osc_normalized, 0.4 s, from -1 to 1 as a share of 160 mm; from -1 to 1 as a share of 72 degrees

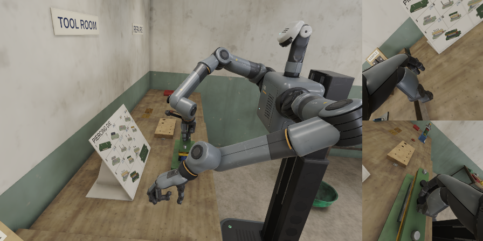R 494 3 143, 3 1 -100, -19 -98 -1, 20, tips 16 28 123, 25 64 124, 6 65 123, -13 41 63. L 520 421 113, 0 0 -100, -100 -4 0, 65, tips 17 -6 123, 27 -87 125, 6 -87 125, -13 -40 66. Base. Camera 452 976 633, 7 -92 -38, -99 -10 6

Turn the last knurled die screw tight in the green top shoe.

[-0.006, -0.008, -0.003, 0.018, 0.007, -0.631, 0.90, 0.000, 0.000, 0.000, 0.000, 0.000, 0.000, 0.000, -0.004, 0.007, -0.001, 0.001, -0.028, 0.000, 0.000, 0.000, 0.000, 0.000, 0.000, -0.35, 0.000, 0.000, 0.000, 0.000, 0.000, 0.000, 0.000, 0.000, 0.000, 0.000, 0.000, 0.000, 0.000, 0.000, 0.000]
